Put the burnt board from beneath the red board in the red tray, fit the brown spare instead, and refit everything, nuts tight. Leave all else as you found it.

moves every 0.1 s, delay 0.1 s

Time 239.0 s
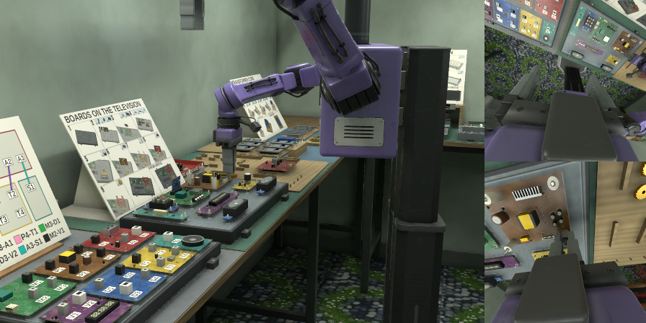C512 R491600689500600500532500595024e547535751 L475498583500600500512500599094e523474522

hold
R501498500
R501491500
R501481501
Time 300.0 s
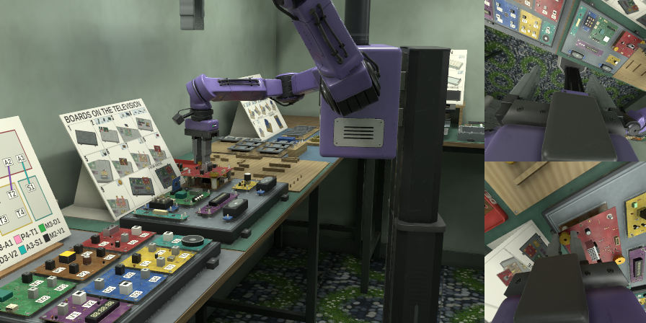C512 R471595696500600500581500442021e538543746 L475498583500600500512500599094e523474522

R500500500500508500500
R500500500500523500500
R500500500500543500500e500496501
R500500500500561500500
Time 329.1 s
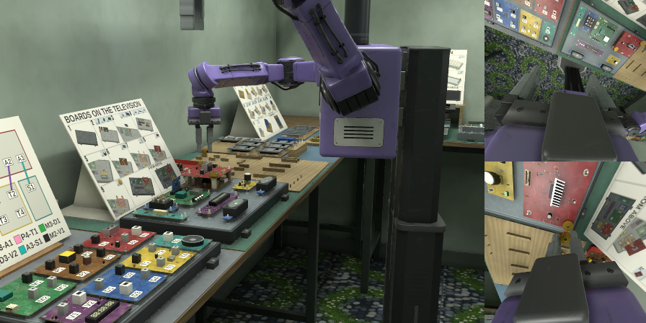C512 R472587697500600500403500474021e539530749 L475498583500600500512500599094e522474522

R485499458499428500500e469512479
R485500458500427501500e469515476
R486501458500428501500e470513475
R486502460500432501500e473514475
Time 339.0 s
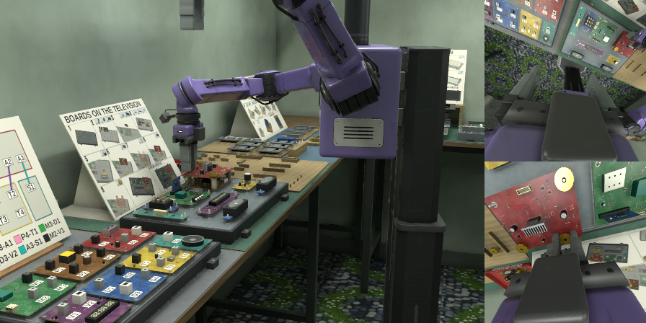C512 R463595674500600500449500414021e521540734 L475498584500600500512500599094e523474522

R501500499500583500500
R501500498500583500500e498487501
R501500498500583500500
R500500498500583500500e498488500
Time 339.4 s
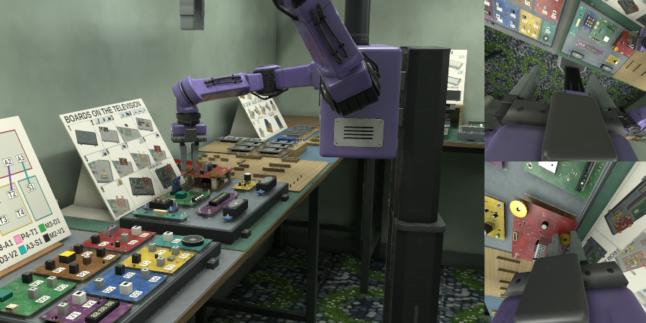C512 R463595674500600500401500486021e521535735 L475498584500600500512500599094e523474522

R500500498500583500500
R500500498500583500500e498490499
R500500498500583500500
R499500498500584500500e498488499
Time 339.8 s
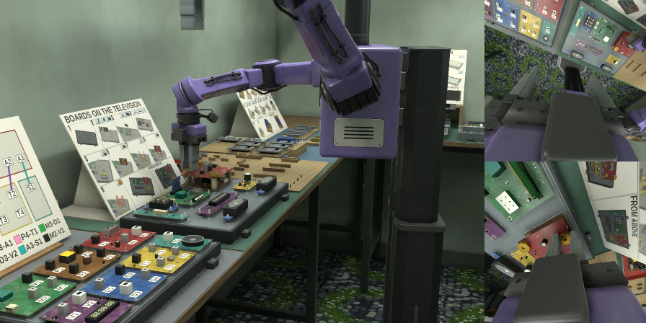C512 R463595674500600500427500568021e520531735 L475497584500600500512500599094e523474522

R499500499500584500500
R499500499500584500500e498486499
R499500499500583500500
R499500499500583500500e498487498
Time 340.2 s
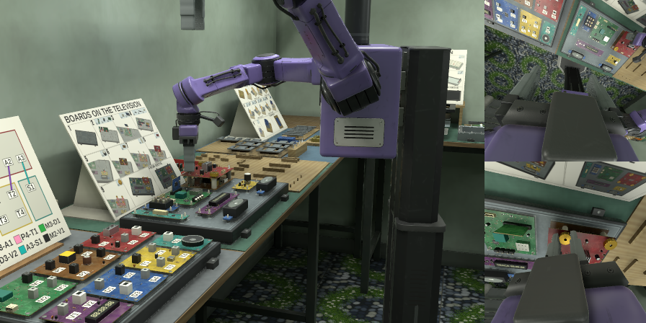C512 R463595674500600500508500600021e520527735 L475497584500600500512500599094e523474522

R499500499500578500500
R499500500500569500500e498489497
R499500500500552500500
R499500500500532500500
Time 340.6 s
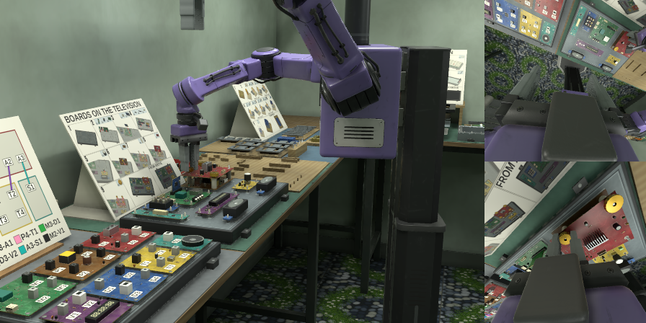C512 R463595674500600500581500559021e519522734 L475497583500600500512500599094e523474522

hold
hold
hold
hold
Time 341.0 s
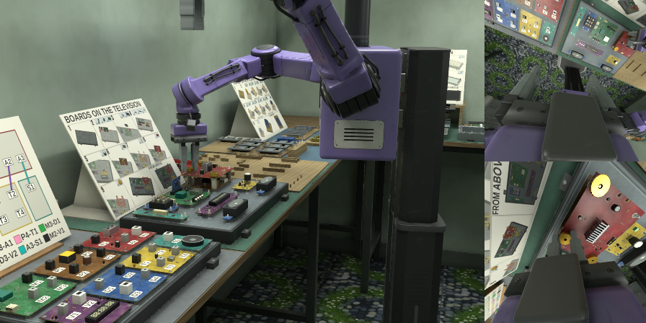C512 R463595674500600500594500535021e519521733 L475497583500600500512500599094e523475523

R500500500500500500512
hold
hold
hold
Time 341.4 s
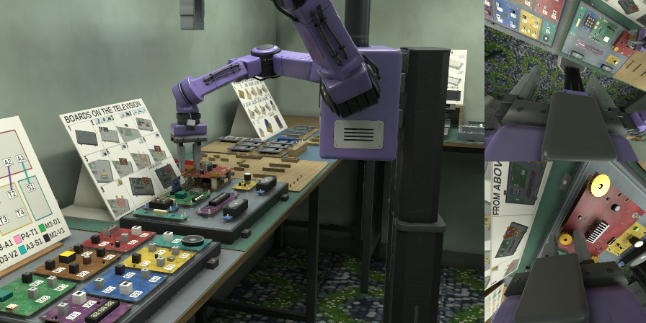C512 R463595674500600500594500534033e519521734 L475497583500600500512500599094e523475523

R500500500500497500500
R500500500500484500500
R500500500500468500500e500507501
R500500500500447500500
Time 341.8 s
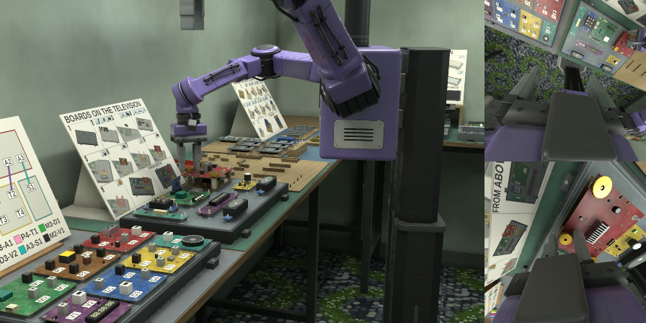C512 R463595674500600500591500541033e519521734 L475498583500600500512500599094e523475523

R500500500500432500500e502514503
R500500500500423500500
R500500500500419500500e501515502
R500500500500418500500e502515502
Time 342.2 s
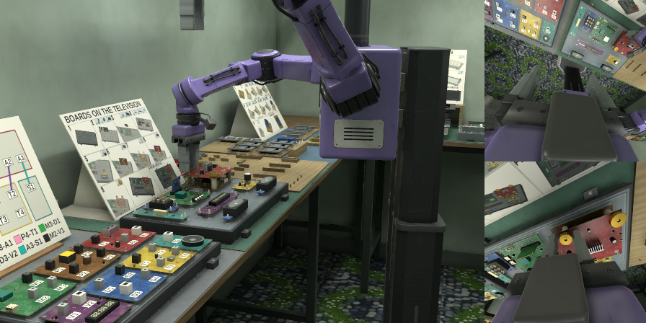C512 R463596674500600500542500591033e519524734 L475498583500600500512500599094e523475522

R500500500500417500500
R500500500500417500500e502517501
R500500500500417500500
R500500500500417500500e502517500
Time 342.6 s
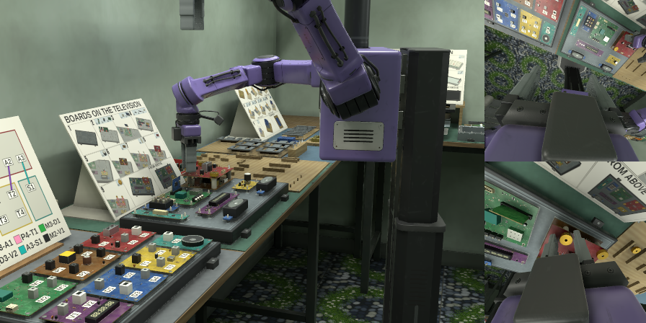C512 R463595674500600500456500590033e520529735 L475497583500600500512500599094e523475523

R500501501500417500500
R500500500500418500500e502516500
R500500501500418501500
R500500500500417501500e502514500
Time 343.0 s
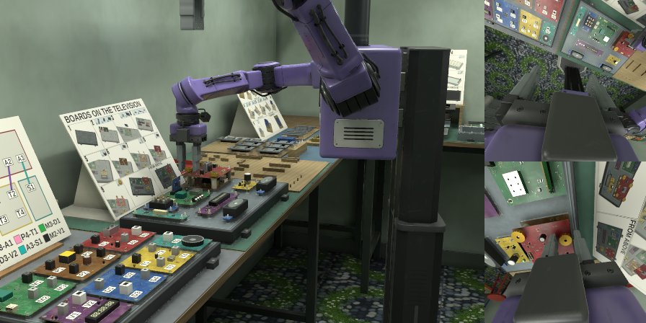C512 R463596674500600500402501522033e520533735 L475498583500600500512500599094e523474522

R500500500500417500500
R500500500500417500500e502514499
R501500500500417500500
R500500500500417500500e503516499
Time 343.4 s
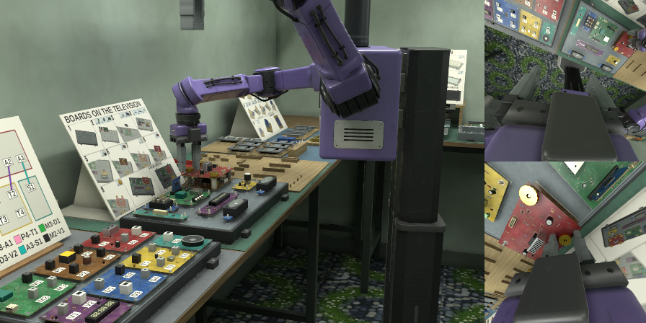C512 R463595674500600500422500437033e521537735 L475497583500600500512500599094e523475523

R500500500500417500500
R500500500500417500500e503517498
R500500500500417500500
R501500500500417500500e502514497
